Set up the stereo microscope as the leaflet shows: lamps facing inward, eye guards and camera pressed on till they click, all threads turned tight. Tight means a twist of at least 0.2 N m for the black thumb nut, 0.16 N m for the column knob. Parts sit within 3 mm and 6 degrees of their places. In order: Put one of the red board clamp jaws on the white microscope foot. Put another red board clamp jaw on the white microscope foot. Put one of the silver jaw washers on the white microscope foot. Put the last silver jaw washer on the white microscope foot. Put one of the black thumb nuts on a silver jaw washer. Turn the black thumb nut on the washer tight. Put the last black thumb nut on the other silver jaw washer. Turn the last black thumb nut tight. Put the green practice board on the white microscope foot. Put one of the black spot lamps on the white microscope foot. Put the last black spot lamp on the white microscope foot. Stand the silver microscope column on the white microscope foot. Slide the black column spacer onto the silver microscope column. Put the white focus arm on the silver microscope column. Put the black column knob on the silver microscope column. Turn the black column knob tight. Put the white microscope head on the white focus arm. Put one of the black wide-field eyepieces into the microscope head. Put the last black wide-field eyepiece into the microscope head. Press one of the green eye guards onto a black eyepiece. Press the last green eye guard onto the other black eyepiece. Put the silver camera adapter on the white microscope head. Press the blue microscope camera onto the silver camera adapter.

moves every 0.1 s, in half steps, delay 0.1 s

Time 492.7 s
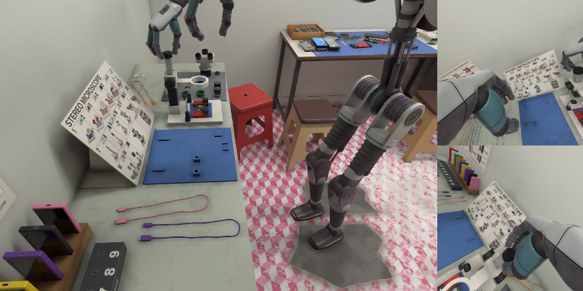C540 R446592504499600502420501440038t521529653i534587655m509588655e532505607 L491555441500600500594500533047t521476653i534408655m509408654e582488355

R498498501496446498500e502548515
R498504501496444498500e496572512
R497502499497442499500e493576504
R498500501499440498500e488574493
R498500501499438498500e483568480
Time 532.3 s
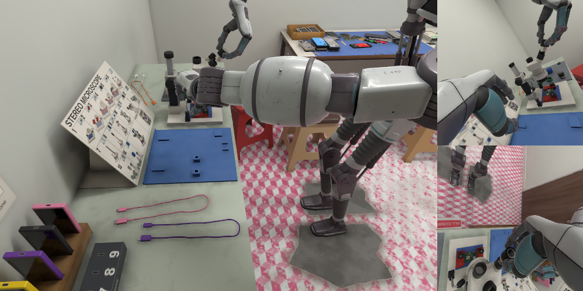C540 R500589499437577494561545434025t522535653i534580655m509579654e554520619 L472610438478591536548542423047t521476653i534408655m509408654e596553355

hold
hold
hold
R494504502
R487508501499498498500
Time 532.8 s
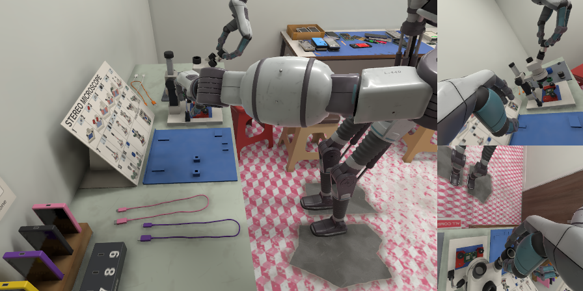C540 R500590499437577494561545434025t522535653i534580655m509579654e554520619 L472610437478591536548542423047t521476653i534408655m509408654e596553355

R488510500
R493506500
R496502500
R496498500
R496498500499502503500e500492500
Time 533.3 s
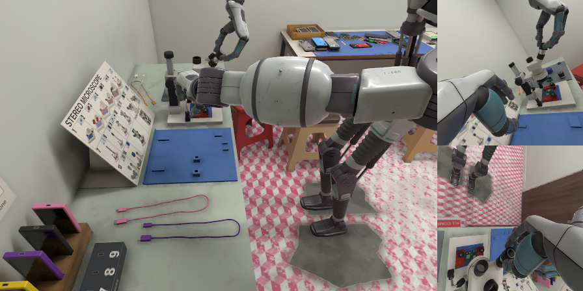C540 R497591499438578493562544435025t522535653i534580655m509579654e554522619 L472610437478591536548542423047t521476653i534408655m509408654e596553355

R497500502500502504500
R500502500502502511500
R502506499504504517500
R502508499504504517500
R501508497503504512500t500516496i498490497
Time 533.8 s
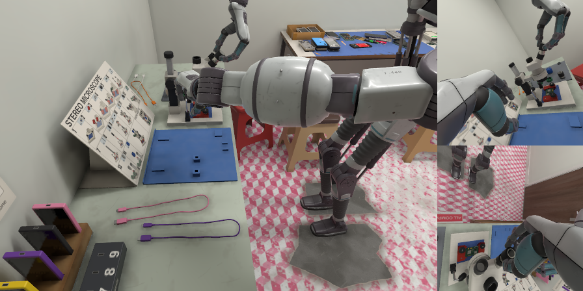C540 R497592499430572496556551434024t522535653i534581655m509580654e554520619 L472610437478591536548542423047t521476653i534408655m509408654e596553355

R499508498501502509500
R499506498
R500504500500500500500
hold
hold
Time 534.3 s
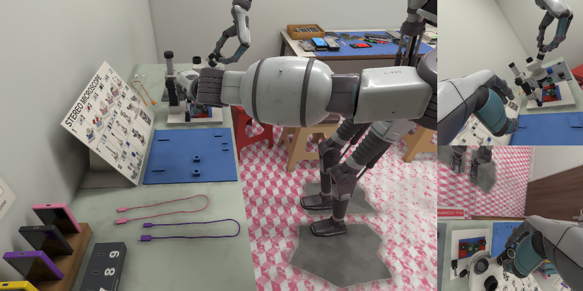C540 R497593498428569497553553434025t521535653i534580654m509579654e553521619 L472610437478591536548542423047t521476653i534408655m509408654e596553355

hold
hold
hold
R500502500
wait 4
R493508500t500509498i499495499m500496499
R484514501t501500500i500499500m500499500
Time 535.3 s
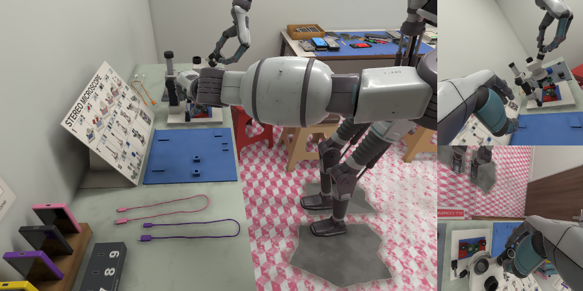C540 R497594498428569497553553434025t521535653i534580654m509579654e553521619 L472610437478591536548542423047t521476653i534408655m509408654e596553355

R486512500t500499500i500501500m500501500
R494504499
Rt499500500i500501500m500501500
Rt500499500i500501500m500501500
Rt500495500i500505500m500506500
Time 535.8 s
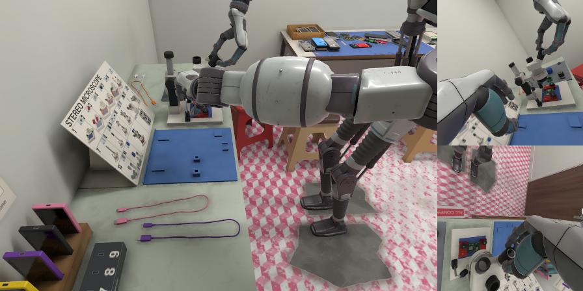C540 R495596498428569497553553434029t521533653i534582655m509581655e553522618 L472610437478591536548542423047t521476653i534408655m509408654e596553355

Rt500493500i499508500m500510500
Rt500495500i500506500m500507500
Rt500499500i500502500
R503496501m500499500
R515484502
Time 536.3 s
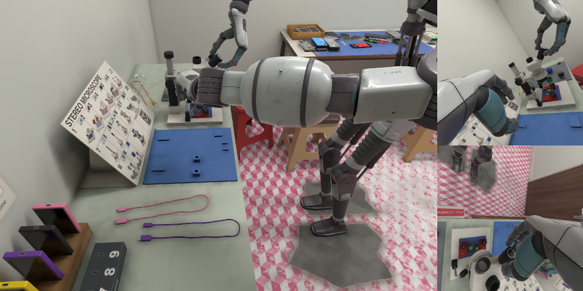C540 R495596498428569497553553434042t521527653i534589655m509590655e553522618 L472610437478591536548542423047t521476653i534408655m509408654e596553355

R530472502e506478510
R536466501e508474509
R536468501
R523478499
hold
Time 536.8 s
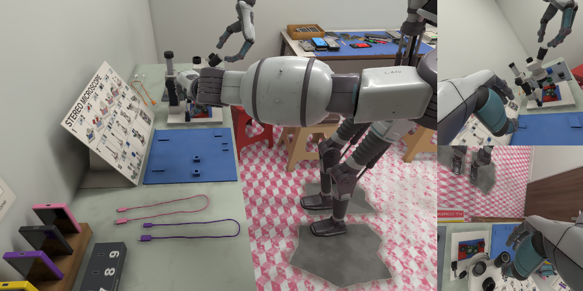C540 R502589498428569497553553434041t521527653i534589655m509588655e555518620 L472610437477591536548542423047t521476653i534408655m509408654e596552355

hold
hold
hold
hold
R495492525500500493500
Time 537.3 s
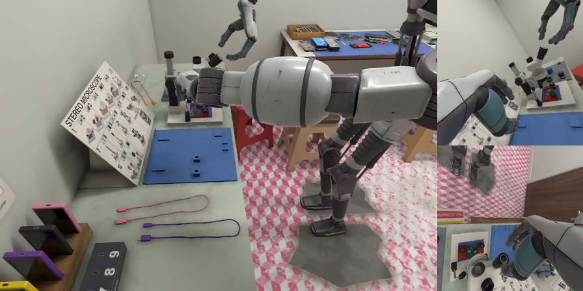C540 R503588498428569497553553434041t521527653i534589655m509588655e555517620 L472610437478591536548542423047t521476653i534408655m509408654e596553355

R484488553499500484500
R476502582497502476500
R473528598498502471500e533524552
R472548601498500468500e530530543
R471560592498498468500e521536529
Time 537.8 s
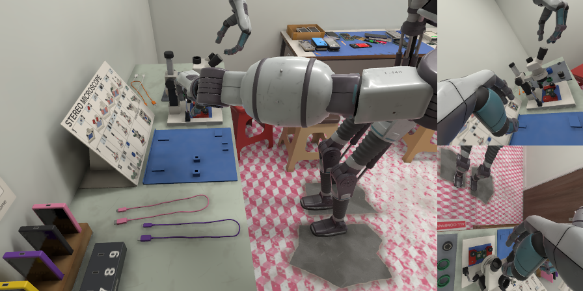C540 R500590514440580497560543433041t521527653i534589655m509588655e561520630 L472610437478591536548542423047t521476653i534408655m509408654e596553355

R475572583501498468500e511540514
R478584573503498467500e500546500
R480590562504498469500e489546486
R481598552506496468500e480548472
R484606541506494468500e472554456
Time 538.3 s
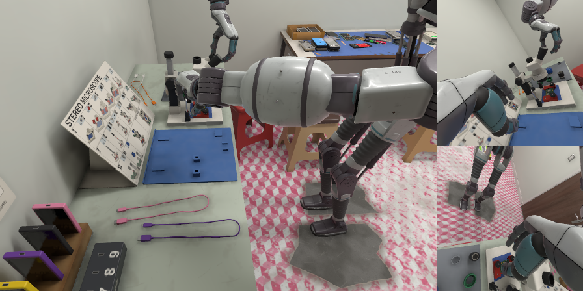C540 R495612536468595496573521435041t521527653i534589655m509588655e562534631 L472610437478591536549542423047t521476653i534408655m509408654e596553355

R486604530507494470500e468554447
R490596518506494472500e468550442
R495586510507494477500e471548443
R494564506505494482500e478536450
R497542502505496490500
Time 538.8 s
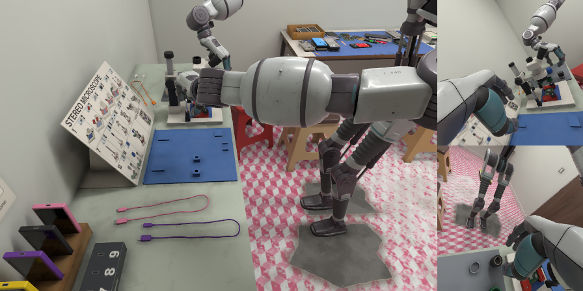C540 R493636542493600498580504440041t521527653i534589655m509588655e555545620 L472610437478591536549542423047t521476653i534408655m509408654e596553355

R500528500503498493500
R500518500
R500508500502500499500
hold
hold
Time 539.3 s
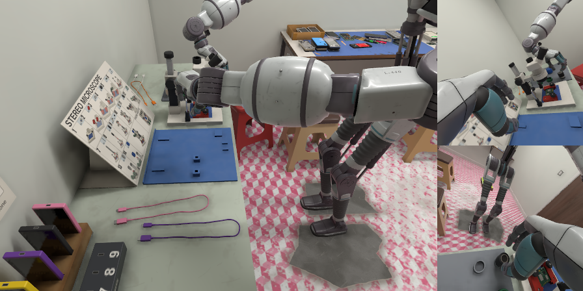C540 R493643543499600499581500441041t521527653i534589655m509588655e553550613 L472610437478591536548542423047t521476653i534408655m509408654e596553355

hold
R498514501
R498528501
R500534500
R500530500
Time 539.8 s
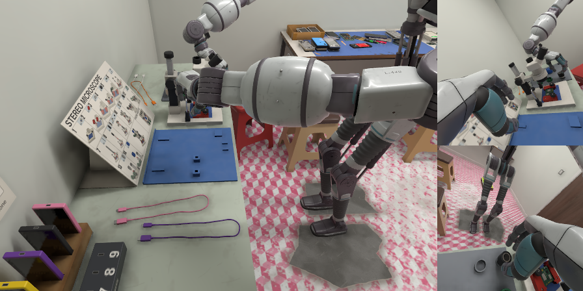C540 R493648543499600500581500441041t521527653i534589655m509588655e553553612 L472610437478591536549542423047t521476653i534408655m509408654e596553355

R500528500
R500528500e498510489
R500516500
hold
hold
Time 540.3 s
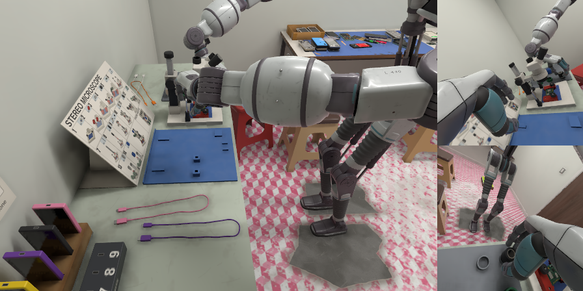C540 R493653543499600500581501441041t521527653i534589655m509588655e553555610 L472610437478591536548542423047t521476653i534408655m509408654e596553355

hold
Rt500502500i500498500m500498500
Rt500505500i500495500m500495500
Ri500495500m500495500
Rt500504500i500495500m500495500
Rt500504500i500495500m500495500
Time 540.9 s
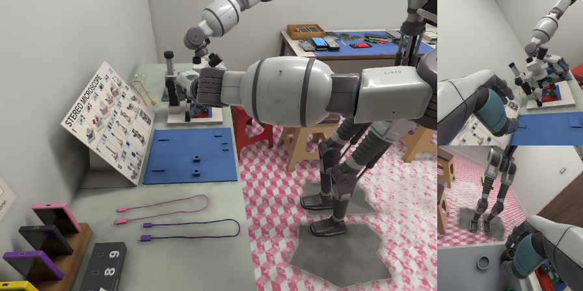C540 R493653543499600500581501441032t521532653i534584655m509584655e553555610 L472610437478591536548542423047t521476653i534408655m509408654e596553355

Rt500504500i500495500m500495500
Rt500499500i500494500m500498500
Rt500504499i500498499m500498499
Rt501512497i499496498m500495498
Rt502519495i499495498m500493497
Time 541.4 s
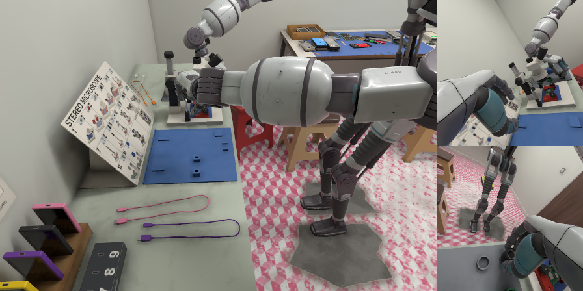C540 R493653543499600500581501441027t521533653i534580654m509580655e553555610 L472610437478591536548542423047t521476653i534408655m509408654e596553355

Rt501514497m500495498
R500490500t501514497i499493499m500493498
R500482500i499493498m500493497
R500478500
R502476499
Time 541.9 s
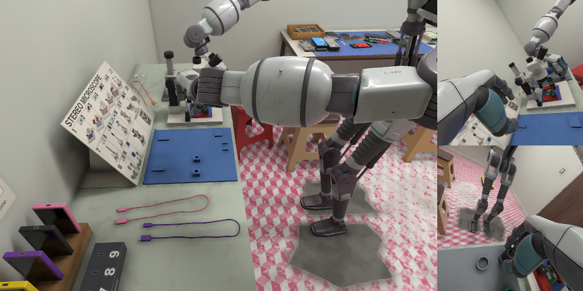C540 R493651543499600500581501441025t522534653i534580655m509580655e553554611 L472610437478591536548542423047t521476653i534408655m509408654e596553355

R506464494502500506500t501515496
R510448486501500513500i499493498e508458535
R518428476501500521500t501517496i498492498m500492497e513444546
R526414469502498525500t502518495i498491498m499491497e517440549
R528408463500498526500e518440543
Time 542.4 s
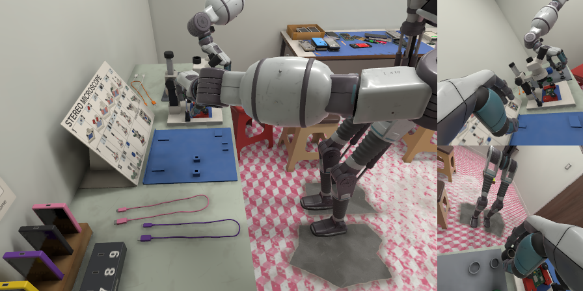C540 R495637539487599502580511441025t522534653i534580654m509580654e555546618 L472610437478591536548542423047t521476653i534408655m509408654e596553355

R527410461500498526500e517442534
R525412461502498525500e513446527
R525412461502496525500e510446520
R524414459502494525500e506448513
R521410455503494527500e504446507
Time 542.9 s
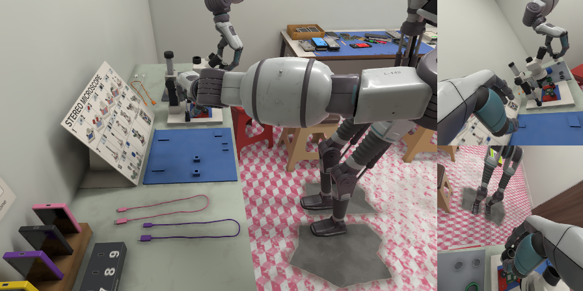C540 R501614529463593503576532444025t522535653i534580655m508580655e559530627 L472610437478591536549542423047t521476653i534408655m509408654e596553355

R521416455503494524500e499450498
R516416454502494525500e497450492
R508426457502494522500
R499444461503496519500
R488470470502496515500
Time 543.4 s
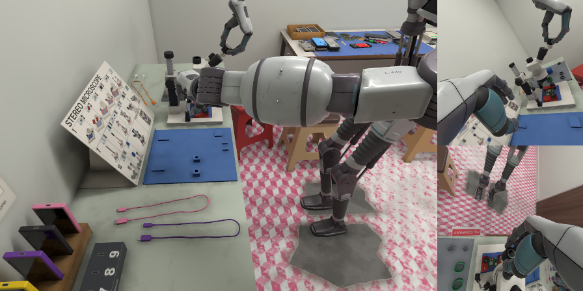C540 R504591516441581503569552449025t522535653i534580655m508580655e558515625 L472610437478591536548542423047t521476653i534408655m509408654e596553355

R481490481502496511500
R483502492502498506500
R489506498
hold
R500500500498500501500
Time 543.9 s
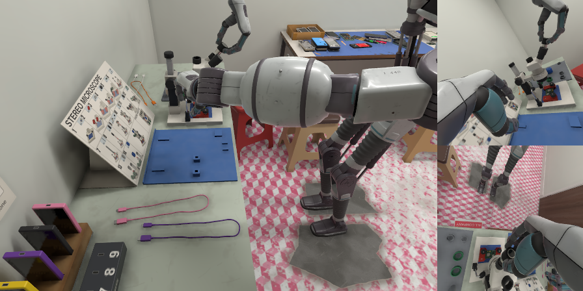C540 R500590514437578503567556451025t522535653i534580655m508580655e556515622 L472610437478591536548542423047t521476653i534408655m509408654e596553355

hold
Rt501518495i499490497
R497502499
R493506500502500499500
R488508500503502498500
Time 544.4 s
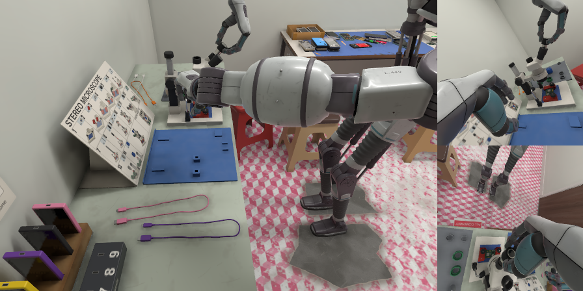C540 R500590514437578503567556451025t522535653i534580655m508580655e556515622 L472610437478591536548542423047t521476653i534408655m509408654e596553355

R488508500
R493506500
R494502499
R494498499
R497498499499498503500
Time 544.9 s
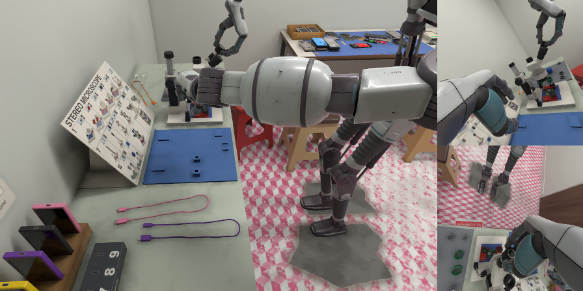C540 R497591513438578504567556451025t521535653i534580655m508580655e555516620 L472610437478591536548542423047t521476653i534408655m509408654e596553355

R497500499499498506500
R498502501498498511500e508496512
R502506503495496515500
R502508503494496516500
R502510503496496512500
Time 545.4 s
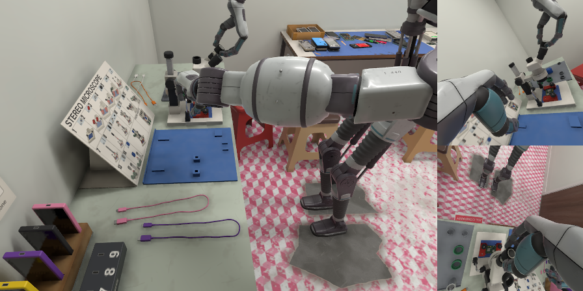C540 R497592514430572501562561451025t522535653i534580655m508580655e557516624 L472610437478591536548542423047t521476653i534408655m509408654e596553355

R499508503498498508500
R498506501
R500504500
hold
hold
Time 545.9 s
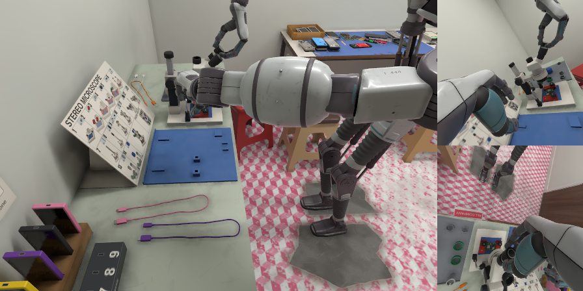C540 R497594514428569499561563451025t521535653i534580655m508580655e558517625 L472610437478591536548542423047t521476653i534408655m509408654e596553355

R493508500t500513497i499493498m500493498
R485516498t500505499i500498499m500498499
R487514499t500499500i500501500m500501500
hold
Ri500501500m500501500
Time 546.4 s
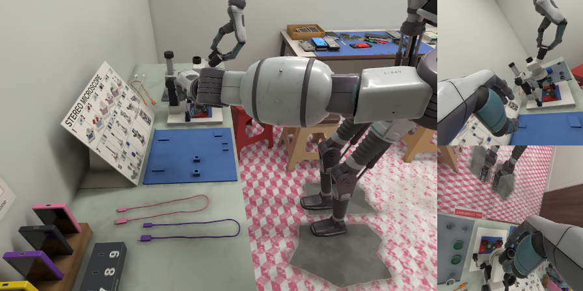C540 R495596514428569499561563451028t521533653i534581655m508581655e557519624 L472610437478591536548542423047t521476653i534408655m509408654e596553355

Rt500499500i500501500m500501500
Rt500498500i500503500m500503500
Rt500493500i499508500m500508500
Ri499507500m500507500
Rt500496500
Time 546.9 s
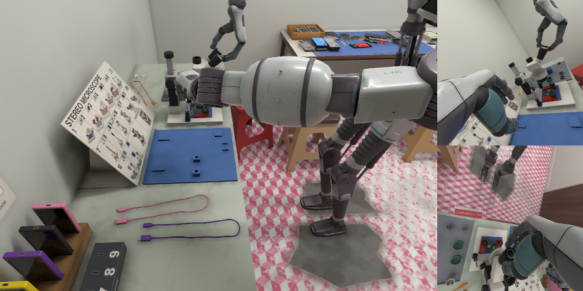C540 R495596514428569499561563451038t521528653i534587655m508587655e557519624 L472610437478591536548542423047t521476653i534408655m509408654e596553355

R503496501t500501500i500501500m501501500
R515484502t500501500
R529472501
R536464501e510474512
R536466501
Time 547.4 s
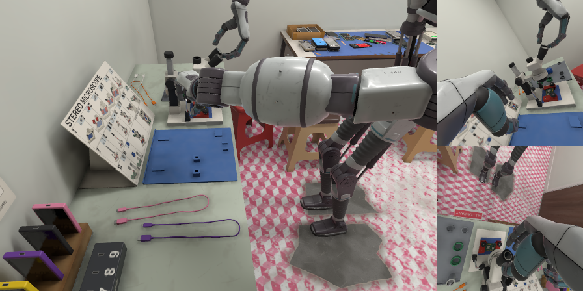C540 R500591514428569499560563451042t521527653i534589655m509589655e559516626 L472610437478591536548542423047t521476653i534408655m509408654e596553355

R522480500
R507494500
hold
hold
R500500500
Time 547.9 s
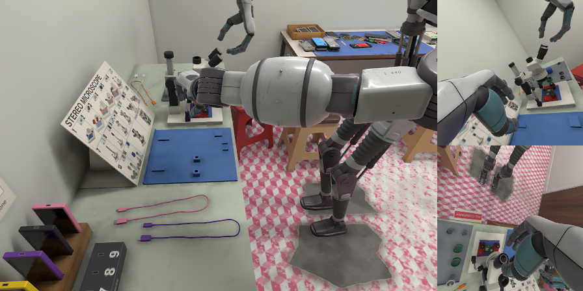C540 R503588514428569499561563451042t521527653i534589655m509589655e559514627 L472610437478591536549542423047t521476653i534408655m509408654e596553355

hold
R498490501499504498500t500497500i500503500m500503500
R488472503498512494500t500495500i500505500m500505500
R471460511498522489500i500504500
R452458521498530485500
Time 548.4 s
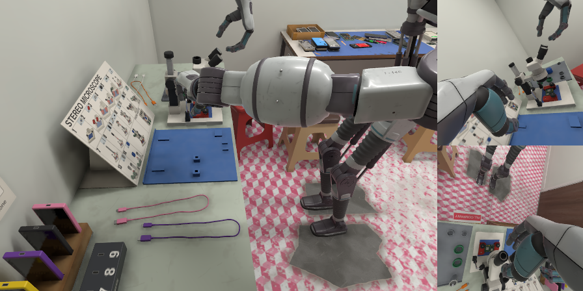C540 R501584515430571503559561447048t521524653i534593655m509593655e559513627 L472610437478591536548542423047t521476653i534408655m509408654e596553355

R438468533496534483500e496486490
R429482538495534484500e496494490
R426500540493534485500e494504490
R426516540493534485500
R428530539493534485500
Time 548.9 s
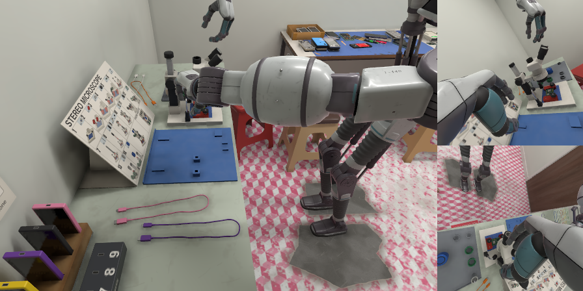C540 R483581526447582520547548426051t521522653i534594655m509594655e557512624 L472610437478591536549542423047t521476653i534408655m509408654e596553355

R431536537491534487500
R437546535491534487500
R441556533490534488500e488530484
R446562530490534488500
R450566530488534489500
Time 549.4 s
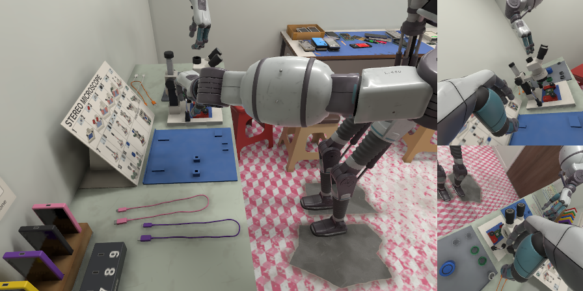C540 R468592535465590526529537411051t521522653i534594655m509594655e555519620 L472610437478591536549542423047t521476653i534408655m509408654e596553355

R457574525488534489500
R460578523486532490500e494548490
R467580519485532491500e495546492
R471584518485532491500e497552492
R476586515485532491500e500556493
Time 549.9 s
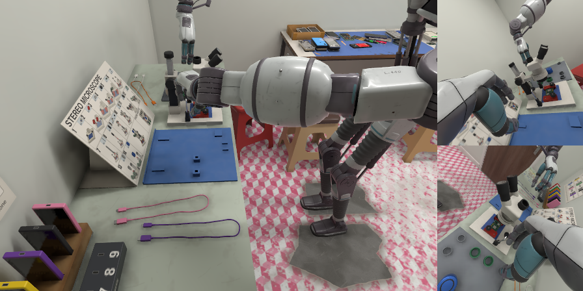C540 R458615541485597521501522402051t521522653i534594655m509594655e552534616 L472610437478591536549542423047t521476653i534408655m509408654e596553355

R479588511483534492500e504558495
R483590511481534493500e506560498
R488594510482532495500e510560501
R492586510483530496500e511558502
R494576506485526498500e514552503
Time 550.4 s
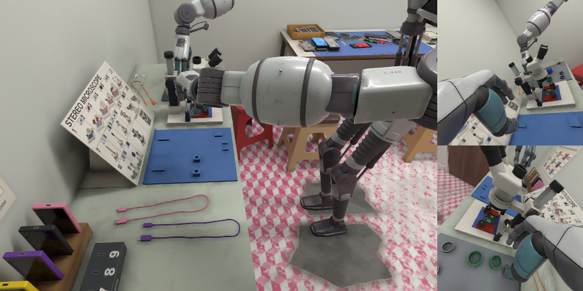C540 R454636543497599510475509404051t521522653i534594655m509594655e553546614 L472610437478591536548542423047t521476653i534408655m509408654e596553355

R498560504487520499500
R500548500490516499500
R500532500493512500500
R500518500496506500500
R500508500
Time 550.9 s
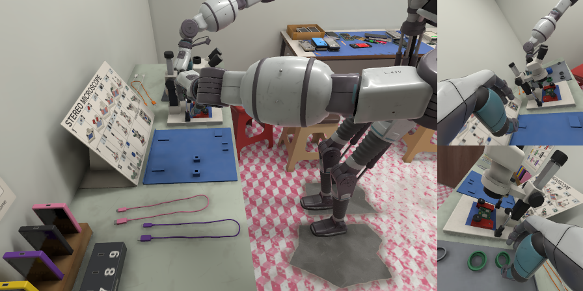C540 R453649544500600500460500408051t521522653i534594655m509594655e556558614 L472610437478591536548542423047t521476653i534408655m509408654e596553355

hold
hold
R500500500
hold
R500510500
R500526500
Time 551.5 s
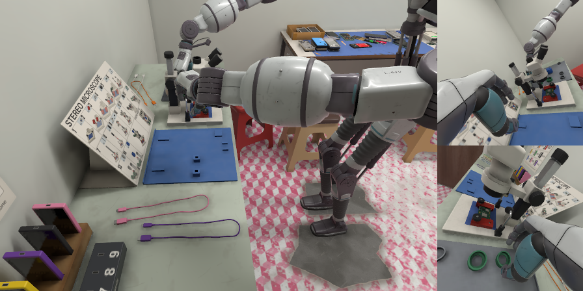C540 R453650544500600500460500408051t521522653i534594655m509594655e556558614 L472610437478591536548542423047t521476653i534408655m509408654e596553355

R500540500
R500542500
R500530500e499512491
R498514501
hold
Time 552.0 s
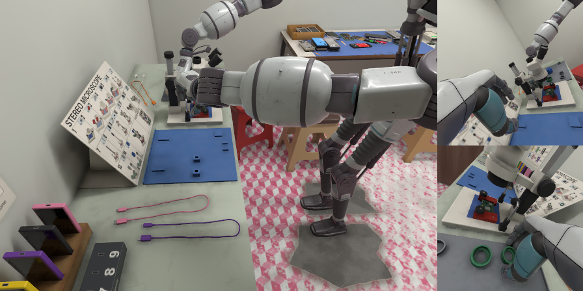C540 R453659544500600500460500408051t521522653i534594655m509594655e556563611 L472610437478591536549542423047t521476653i534408655m509408654e596553355

hold
hold
Rt500505500i500496500m500496500
Rt500506500i500495500m500494500
R500500500i500495500m500494500
Rt500504500i500494500m500494500
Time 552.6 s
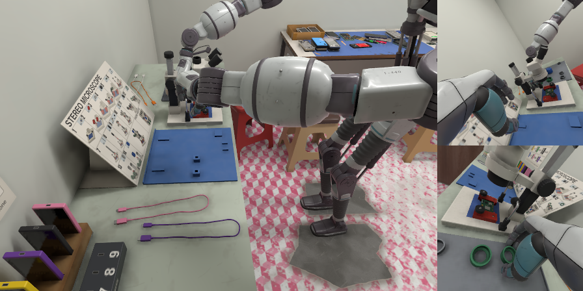C540 R453659544500600500460500408044t521526653i534590655m509591655e556563611 L472610437478591536548542423047t521476653i534408655m509408654e596553355

Rt500504500i500495500m500494500
Rt500499500i500498500m500499500
Rt501511498i499495499m499495498
Rt502524494i499490497m499489495
Rt503533490i498485496m499485494
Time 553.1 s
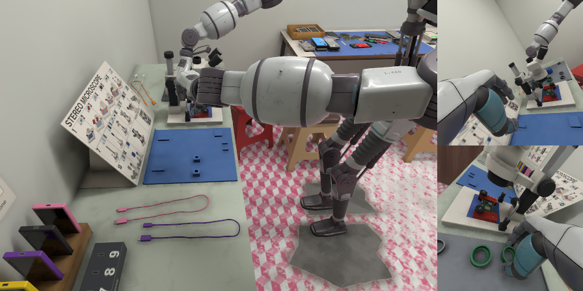C540 R453659544500600500460500408037t522528653i534586655m509586655e556563611 L472610437478591536548542423047t521476653i534408655m509408654e596553355

Ri498485496
Rt502532491i498484496m500484495
hold
R500496500t502531490
R500488500
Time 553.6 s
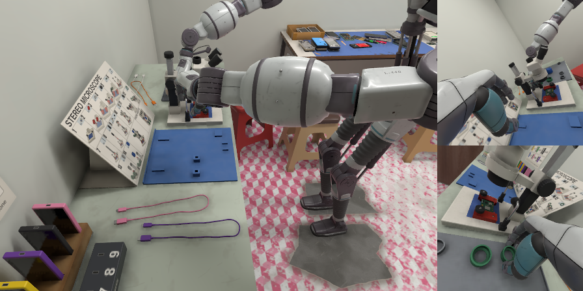C540 R453659544500600500460500408034t522530653i534585655m509585655e556563611 L472610437478591536548542423047t521476653i534408655m509408654e596553355

R500472500
R500452500
R503428498e501454528
R511406495e504440536
R519394493e507436541
